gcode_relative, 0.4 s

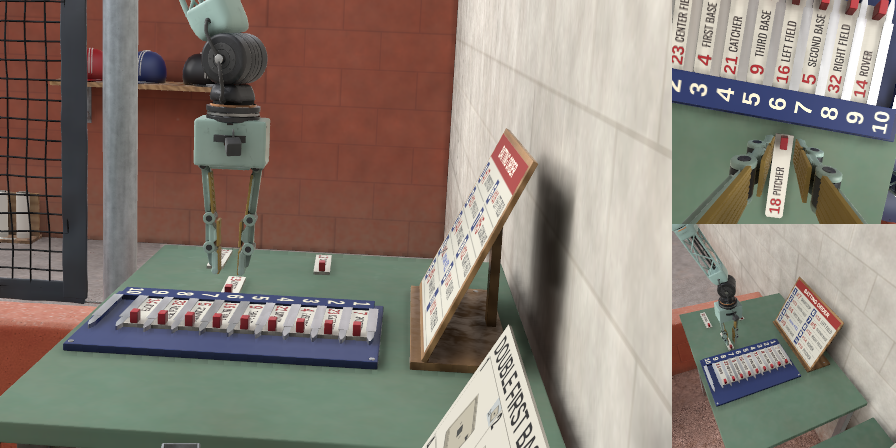R 712 -258 70, 0 -1 -100, -100 -4 0, 30. Camera 1005 -2039 489, -6 98 -19, 100 7 4

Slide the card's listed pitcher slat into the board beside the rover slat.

G91 G1 X0.3 Y1.3 Z-3.3
